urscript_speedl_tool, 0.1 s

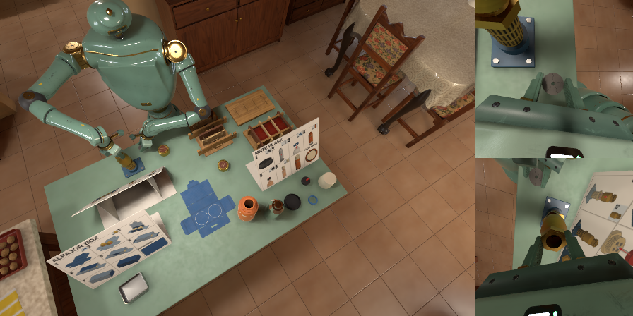R -603 1109 491, 0 100 1, 86 0 -51, 42. L -560 1255 611, -54 82 -16, -30 -1 95, 41. Base. Camera 1303, 2 92 40, 100 -2 0

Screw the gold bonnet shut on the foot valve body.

speedl(in_tool([0.000, 0.000, 0.000, 0.00, 0.00, 0.00]), a=5) # right
rq_move(181) # right
speedl(in_tool([0.000, 0.000, 0.000, 0.00, 0.00, 0.00]), a=5) # left
rq_move(173) # left
set_base([0.000, 0.000, 0.00])
